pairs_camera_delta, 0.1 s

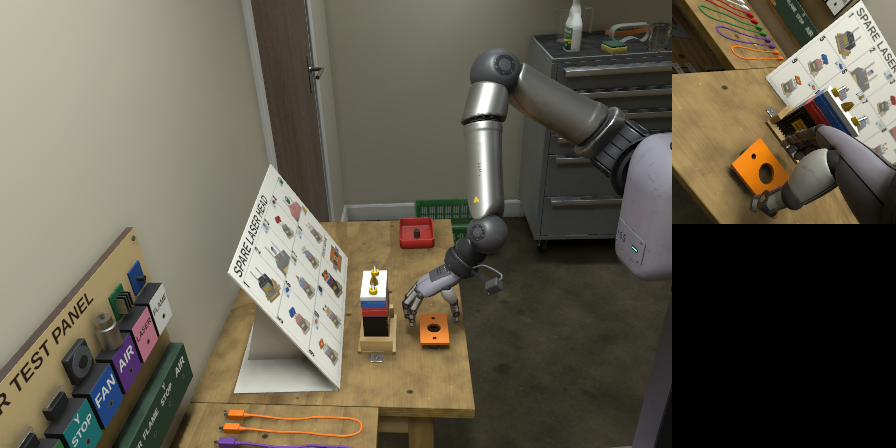R 186 181 1043, 10 86 50, -99 7 8, 68, tips 12 -1 105, 18 80 106, 3 80 105, -11 80 102. Base. Camera 734, -10 -86 -49

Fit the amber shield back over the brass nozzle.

position x=+0 y=+2 z=+2 rotation rx=+0.0 ry=-0.1 rz=+0.1 thumb thumb_x=+0 thumb_y=+0 thumb_z=+0 index index_x=+0 index_y=+0 index_z=+0 middle middle_x=+0 middle_y=+0 middle_z=+0 ring ring_x=+0 ring_y=+0 ring_z=+0 | base forward=+0 left=+0 turn_left=+0.0
